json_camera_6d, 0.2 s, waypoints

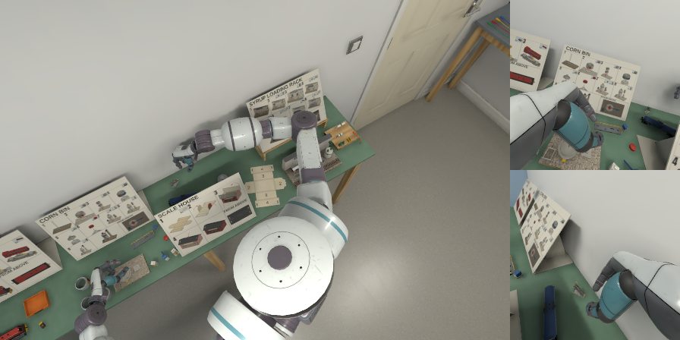R -353 -13 1524, -8 63 78, -92 -35 19, 14, tips 22 34 153, 23 82 155, 8 54 93. L -588 422 1327, 45 -22 87, 81 51 -29, 13, tips 21 -34 153, 23 -81 154, 9 -54 93. Base. Camera 2392, -4 -43 -90
{"right": {"position": [-0.353, -0.013, 1.524], "rotation": [-0.388, 0.698, -0.602, -0.918, -0.347, 0.190], "gripper": 0.014, "thumb": [0.022, 0.034, 0.153], "index": [0.023, 0.082, 0.155], "middle": [0.008, 0.054, 0.093]}, "left": {"position": [-0.588, 0.422, 1.327], "rotation": [0.384, -0.830, -0.405, 0.809, 0.514, -0.286], "gripper": 0.013, "thumb": [0.021, -0.034, 0.153], "index": [0.023, -0.081, 0.154], "middle": [0.009, -0.054, 0.093]}, "base": [0.000, 0.000, 0.000]}

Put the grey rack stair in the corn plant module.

{"right": {"position": [-0.397, 0.006, 1.530], "rotation": [-0.449, 0.721, -0.529, -0.890, -0.414, 0.191], "gripper": 0.014, "thumb": [0.022, 0.034, 0.153], "index": [0.023, 0.082, 0.155], "middle": [0.008, 0.054, 0.093]}, "left": {"position": [-0.588, 0.422, 1.327], "rotation": [0.384, -0.829, -0.406, 0.809, 0.514, -0.285], "gripper": 0.013, "thumb": [0.021, -0.034, 0.153], "index": [0.023, -0.081, 0.154], "middle": [0.009, -0.054, 0.092]}, "base": [0.000, 0.000, 0.000]}
